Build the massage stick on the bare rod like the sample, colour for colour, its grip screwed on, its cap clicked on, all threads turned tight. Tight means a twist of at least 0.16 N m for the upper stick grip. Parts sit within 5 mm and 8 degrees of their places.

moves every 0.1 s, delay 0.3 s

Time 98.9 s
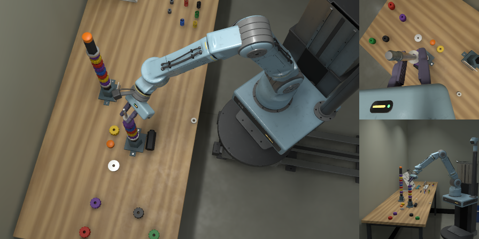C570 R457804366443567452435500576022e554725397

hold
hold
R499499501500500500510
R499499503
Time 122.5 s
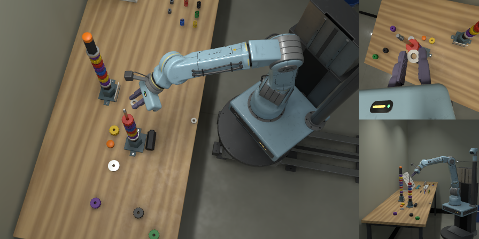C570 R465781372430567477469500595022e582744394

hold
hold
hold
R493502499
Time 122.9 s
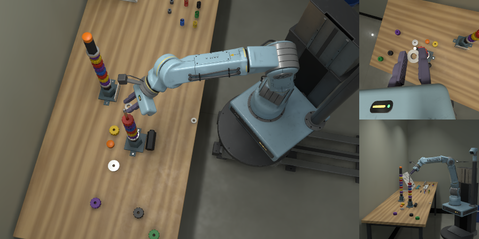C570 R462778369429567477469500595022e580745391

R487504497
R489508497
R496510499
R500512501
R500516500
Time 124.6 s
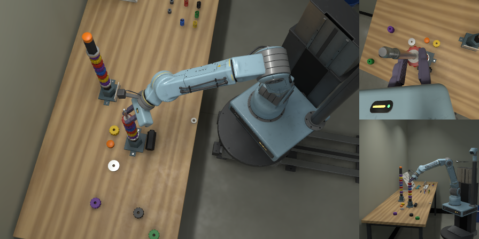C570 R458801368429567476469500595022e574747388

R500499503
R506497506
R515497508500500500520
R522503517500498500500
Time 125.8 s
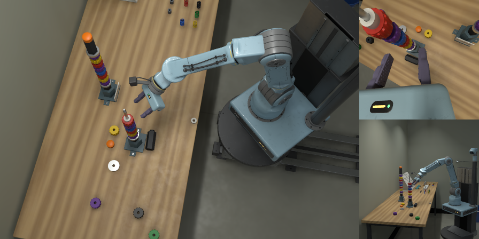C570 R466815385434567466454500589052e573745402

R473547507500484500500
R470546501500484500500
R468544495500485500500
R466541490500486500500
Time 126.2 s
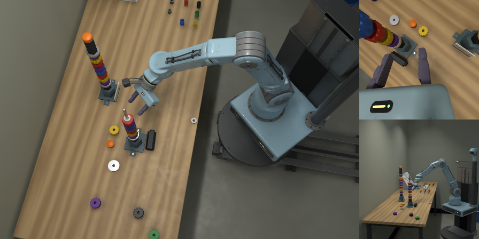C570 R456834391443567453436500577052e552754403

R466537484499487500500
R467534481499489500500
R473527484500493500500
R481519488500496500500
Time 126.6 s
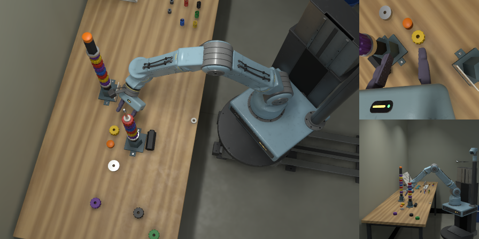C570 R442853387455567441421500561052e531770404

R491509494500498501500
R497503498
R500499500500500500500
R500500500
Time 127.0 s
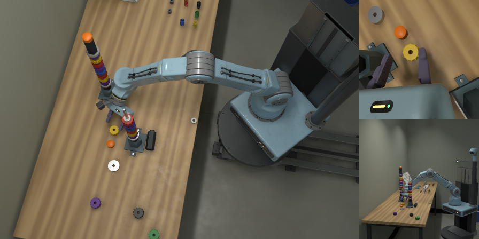C570 R434862381460567438416500554052e521781403

hold
R499504498
R497510494
R497516492
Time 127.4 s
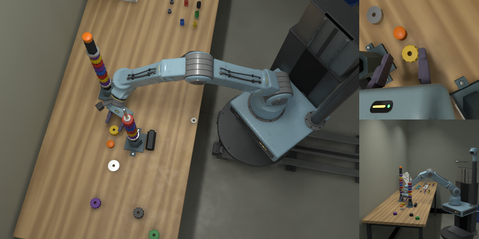C570 R434862381460567438416500554052e521782403

R498519494
R499518497
R500516499
R501510500
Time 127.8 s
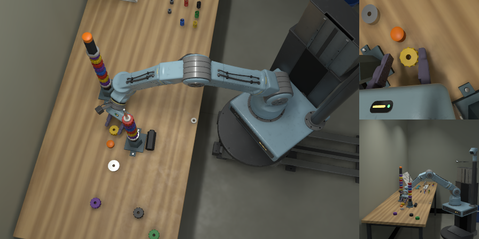C570 R433868379460567438416500554052e519785402

hold
R500501500
R500500501500500500478
hold
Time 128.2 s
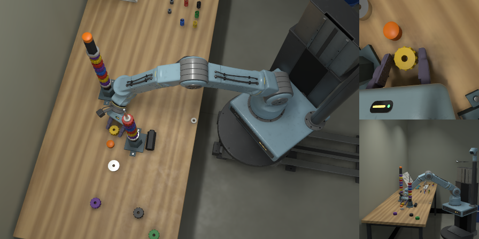C570 R433872379460567438416500554052e517787402

R500500500
hold
hold
hold
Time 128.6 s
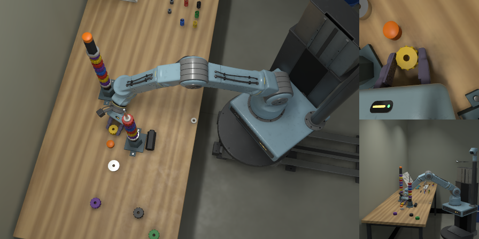C570 R433872379460567438416500554041e517787402

hold
R500495500
R500488501
R505476507500501500500
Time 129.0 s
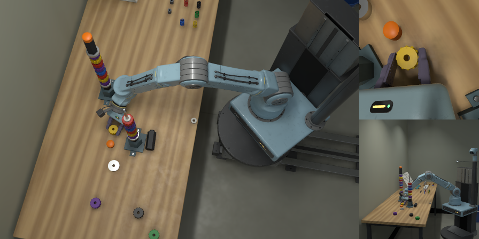C570 R433872379460567437416500554040e517788402

R511466515500502500500
R516459520500503500500
R517456520500503500500
R518455516500503500500
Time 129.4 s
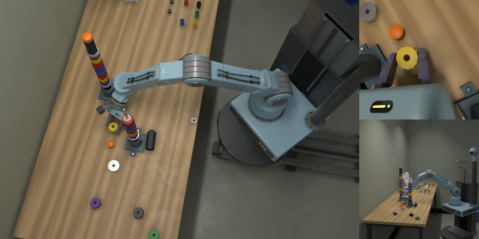C570 R435863382459567438417500555040e522781403

R518454513500504500500
R518453510500505500500
R517452508500505500500
R517451504500505500500
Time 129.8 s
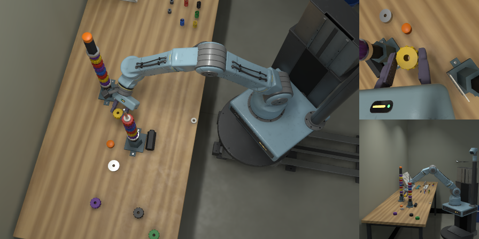C570 R442843389456567440420500560040e534767405

R517451501500505500500
R517452497500505500500
R516452494500505500500
R515452489500505500500
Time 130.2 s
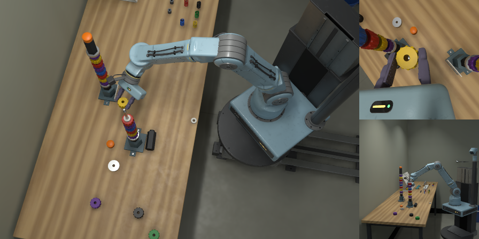C570 R450822392451567444425500566040e549756405

R514453486500505500500
R513454482500504500500
R512455479500504500500
R511457476500504500500
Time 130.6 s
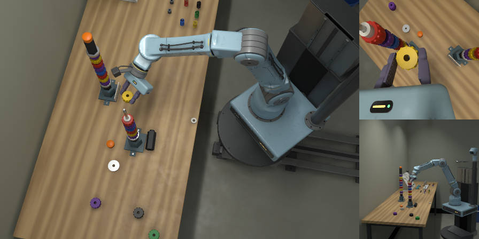C570 R457802388447567448430500571040e563748404

R510460474500503500500
R507470478500502500500
R504480484
R501490492
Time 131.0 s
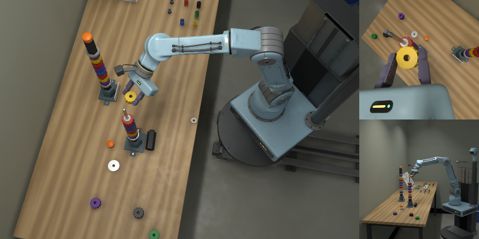C570 R461783378444567451434500575040e572745402

R500496497
hold
hold
R494501496
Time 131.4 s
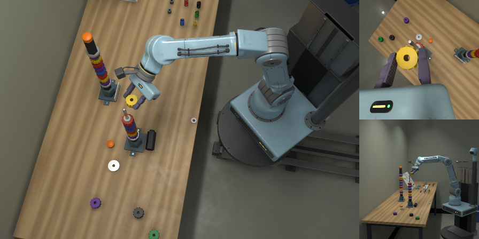C570 R463777373444567452435500576040e573745402

R488502491
R484504488
R485505488
R490508492
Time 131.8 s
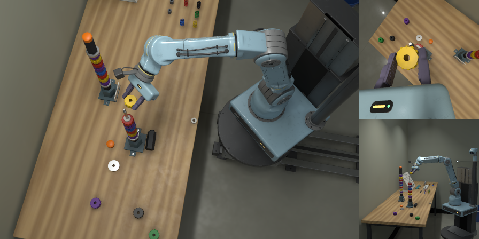C570 R460778371444567452435500576040e571746400

R497510497
R500511500
R500514500
R500520500
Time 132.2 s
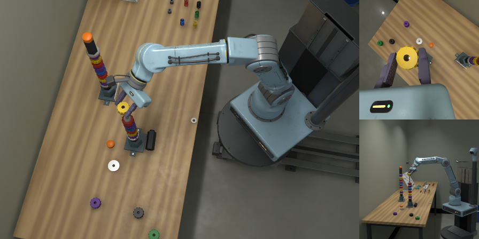C570 R456781368444567452435500576040e567748398

R500526501
R500527500
R500526500
R500520500
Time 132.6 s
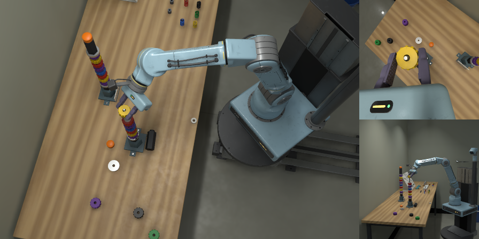C570 R456789368444567452435500576040e566748398

R500514501
R500507500
hold
hold
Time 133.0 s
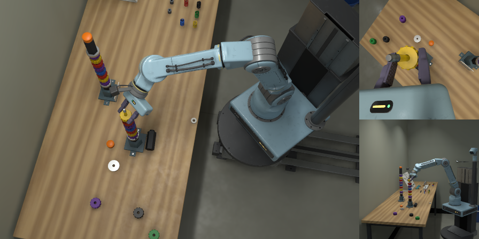C570 R456798368444567452435500576040e565748397

hold
R500499501500501500510
R500499503
R504497507500500500500
R511498511500499500484
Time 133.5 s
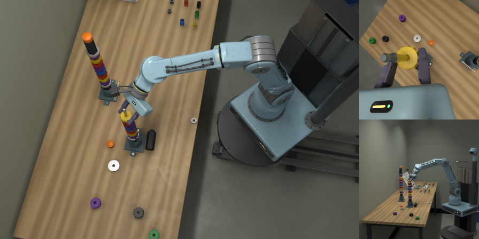C570 R456799368444567452435500576040e565748397

R522504514500498500500
R531515516500496500500
R534527515500494500500
R534536512500492500500
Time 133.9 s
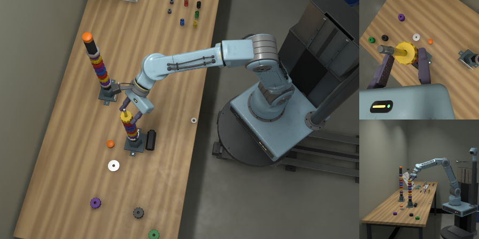C570 R459798372444567452435500576044e569746400

R534540510500490499500
R534540510501489499500
R534540509501488500500
R534540508500487500500
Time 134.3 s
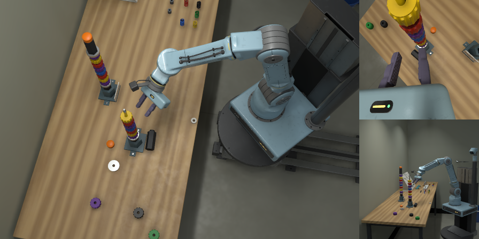C570 R473811378449567446427500569035e575744405

R534541509500487499500
R534541509500487499500
R534541510500487500500
R533540510500488500500
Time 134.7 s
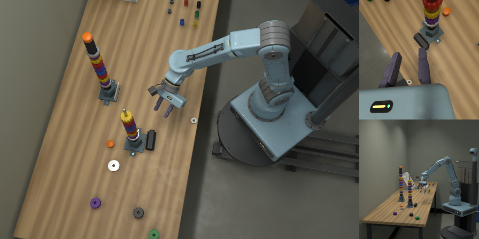C570 R488828382459567438416500555035e574744408

R533541510501488499500
R533541510501489499500
R531540510500490500500
R529537510500492500500
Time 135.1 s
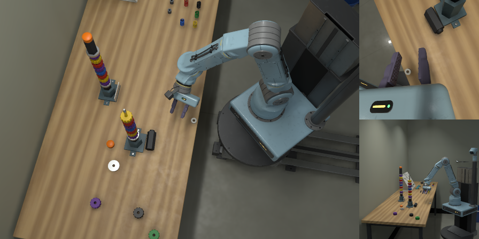C570 R503845386471567431408500538035e565747409

R521529507500495499500
R512519504500497499500
R505510502
hold
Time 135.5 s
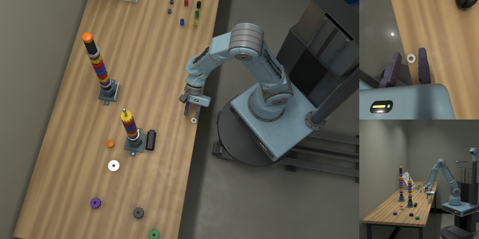C570 R516862391481567428403500526035e553753410

hold
hold
R499502497
R499506494
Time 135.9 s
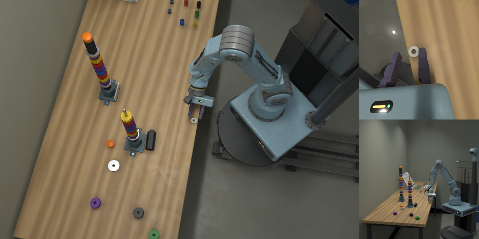C570 R518865391482567428403500524035e550755411

R498511493
R498513494
R499512497
R500509499
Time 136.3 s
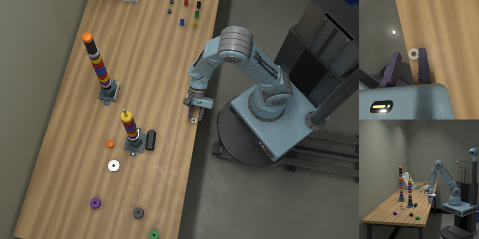C570 R517868389482567428403500524035e547756409

R500505500
hold
hold
R500500500500500500478
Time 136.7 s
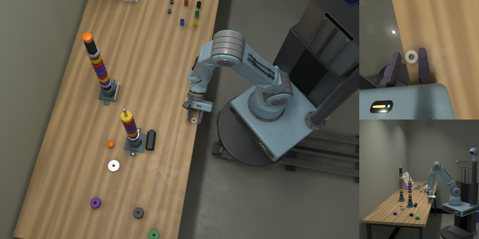C570 R517872388482567428403500524035e543759409

hold
hold
hold
hold
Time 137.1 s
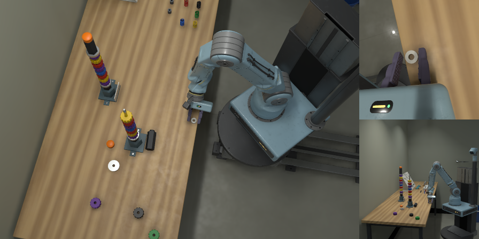C570 R517872388482567428403500524023e543759409

hold
R500496500
R499489500
R494477498500501500500
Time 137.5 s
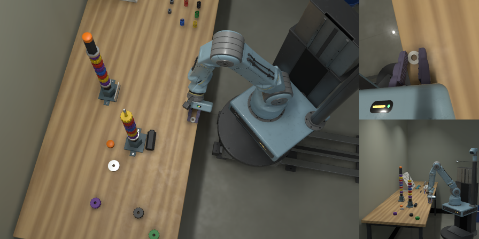C570 R517872388482567428403500524021e543759409

R486465495500504500500
R480458493500507501500
R477455492500509501500
R475453491500510500500
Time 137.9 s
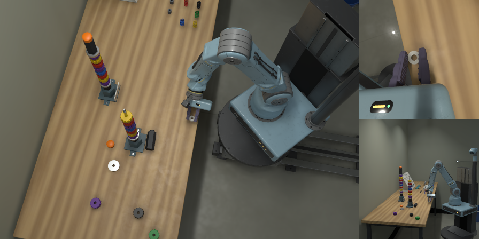C570 R514863387480567428404501527021e553753409

R474454491500511500500
R473455491500512500500
R473454491500513501500
R473454492500513501500
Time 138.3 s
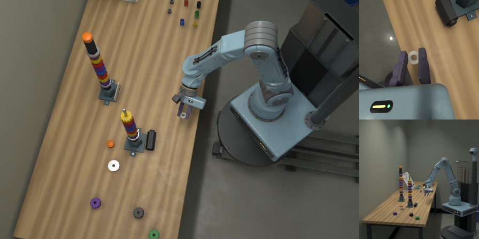C570 R504843384470567432409500540021e570745409

R473454492499514500500
R472455491499514500500
R472455491500514501500
R472455491500513501500
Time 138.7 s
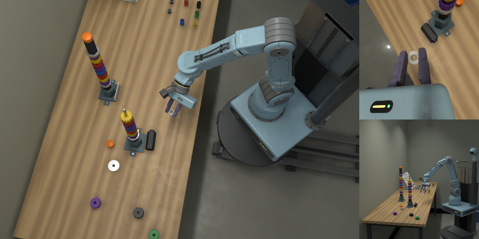C570 R492823380458567439418500558021e581742409

R472455491499513500500
R471455491499512500500
R471455490500511500500
R472457490500510500500
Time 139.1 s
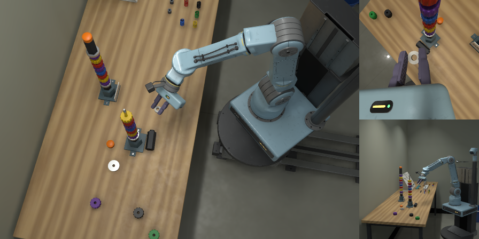C570 R480804376446567449431500572021e584741408

R472458490499509501500
R476466492499507501500
R482477493500505500500
R490487495
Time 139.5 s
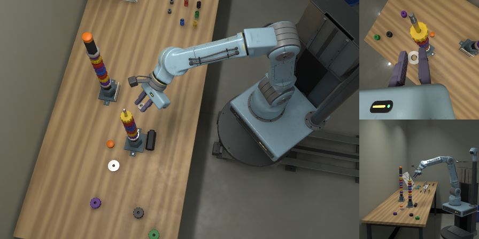C570 R468785371439567458443500582021e580743404

hold
R499499501
hold
hold
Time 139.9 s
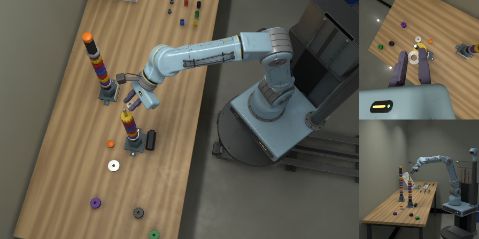C570 R463778369437567461446500584021e576744401

R494501496
R489502493
R487505493
R490507495
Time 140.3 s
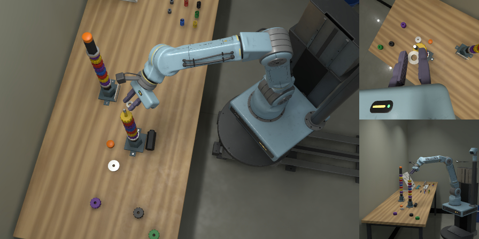C570 R462778369437567460446500584021e575744401

R495510497
R499511499
R500513500
R500516500
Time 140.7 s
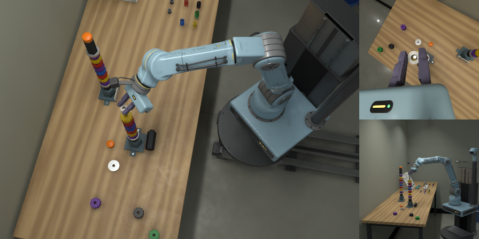C570 R457781366437567460446500584021e571746399

R500519500
R500521500
R500519500
R500513500
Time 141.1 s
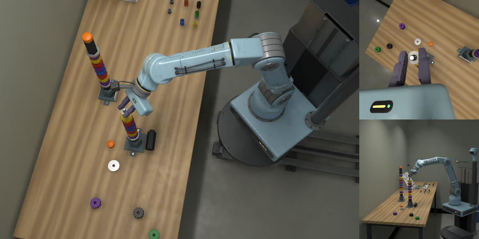C570 R457788367437567460446500584021e570746399

hold
R500502500
hold
hold
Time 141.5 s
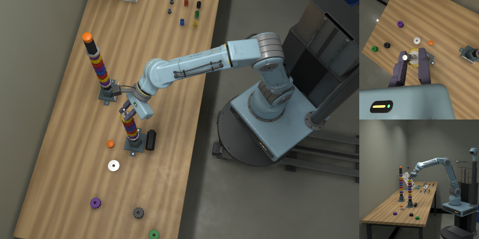C570 R457794366437567460446500584021e570746398

R500500502500500500511
R500499503
R506497506
R515496509500500500520
R529498510
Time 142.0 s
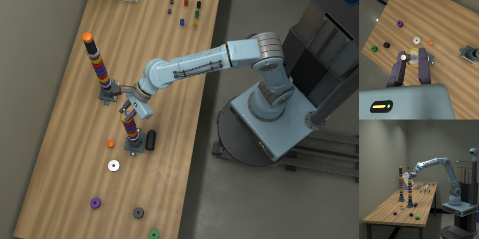C570 R457794367437567460446500584033e570746399

R539503505500501500500
R535515488
R522529470500502500500
R509538460
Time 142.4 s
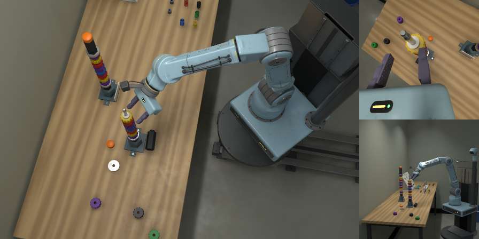C570 R468793371437567461447500585053e580743404

R501537460500502500500
R492537459500502500500
R487537460500502500500
R482537462500502500500
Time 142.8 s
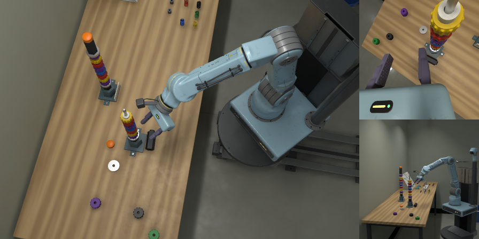C570 R474807356436567462449500586053e580743399

R479535464500503500500
R475535465
R472534466500502500500
R468533470499503500500
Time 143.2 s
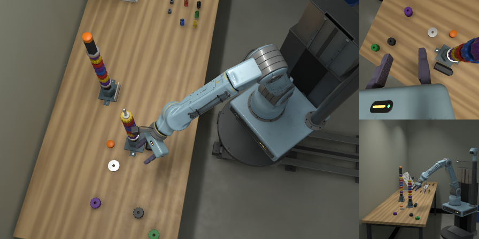C570 R467823339435567465452500588053e568750385

R466533470499502500500
R463532473500502500500
R461531474500502500500
R460530477500502500500
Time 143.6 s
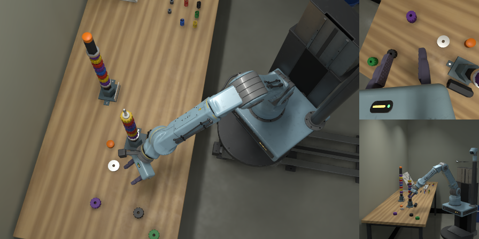C570 R454838325434567467456500590053e554763370

R457529480499502500500
R456528481499502501500
R458526485
R468521488
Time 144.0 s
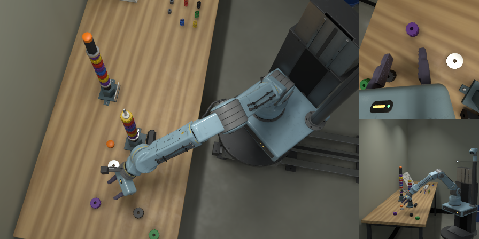C570 R437852314433567469458500591053e542784356

R480514493500500500500
R490505497
hold
hold
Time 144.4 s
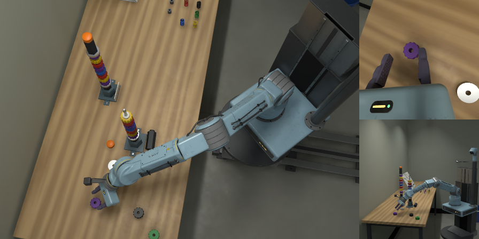C570 R424861309432567470459500591053e532803351

hold
R497506499
R494513497
R494519497
